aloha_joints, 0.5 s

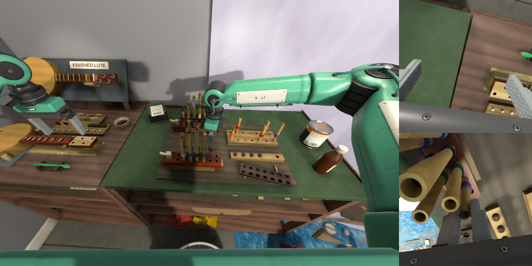R joints 104 25 -105 103 -80 78 2, 552 -55 1093, 1 0 -100, 95 -30 1, 14. L joints 102 79 -85 110 98 -105 32, 481 467 1200, 0 0 -100, 0 100 0, 110. Torso joints 728. Base. Camera 137 2 1523, 72 0 -70, -1 -100 0
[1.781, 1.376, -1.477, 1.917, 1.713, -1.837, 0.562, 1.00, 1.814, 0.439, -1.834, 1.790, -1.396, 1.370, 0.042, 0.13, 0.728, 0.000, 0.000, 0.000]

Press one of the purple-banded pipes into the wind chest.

[1.781, 1.375, -1.477, 1.915, 1.713, -1.837, 0.561, 1.00, 1.792, 0.435, -1.845, 1.787, -1.419, 1.352, 0.045, 0.00, 0.728, 0.000, 0.000, 0.001]
